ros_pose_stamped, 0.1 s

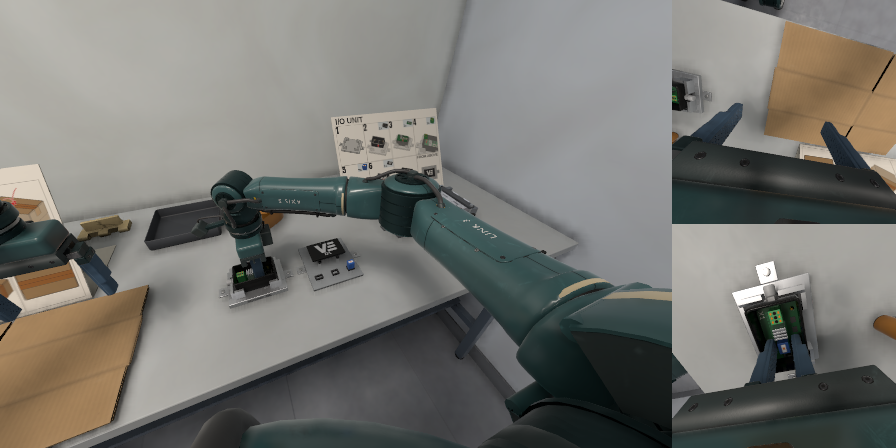R 523 -3 43, 0 -1 -100, 100 0 0, 22. L 464 274 158, 0 0 -100, 0 100 0, 110. Base. Camera 110 -32 466, 73 -29 -61, -37 -93 0
right_pose: {position: {x: 0.5233, y: -0.0034, z: 0.0433}, orientation: {x: 0.707, y: 0.707, z: -0.002, w: 0.003}}
right_gripper: {position: 0.0219}
left_pose: {position: {x: 0.4642, y: 0.2737, z: 0.1582}, orientation: {x: 0.000, y: 1.000, z: 0.000, w: 0.000}}
left_gripper: {position: 0.1100}
base: {forward: 0.0000, left: 0.0000, turn_left: 0.000}

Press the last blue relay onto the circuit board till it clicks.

right_pose: {position: {x: 0.5238, y: -0.0037, z: 0.0538}, orientation: {x: 0.707, y: 0.707, z: -0.002, w: 0.003}}
left_pose: {position: {x: 0.4642, y: 0.2739, z: 0.1578}, orientation: {x: 0.000, y: 1.000, z: 0.000, w: 0.000}}
